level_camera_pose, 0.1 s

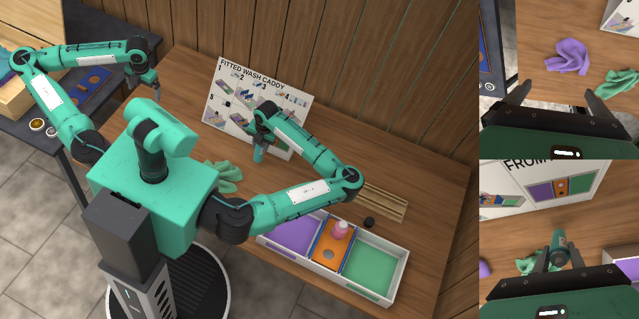R 171 1433 1000, 0 100 -1, 89 0 -46, 37. L -277 1287 1131, 0 100 -1, 88 0 -47, 110. Base. Camera 1562, 5 84 55, 100 -6 0
R543858500500600499589500454037 L431822533500600499588500453110 B500500500

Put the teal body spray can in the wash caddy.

R549854490499600499589500453027
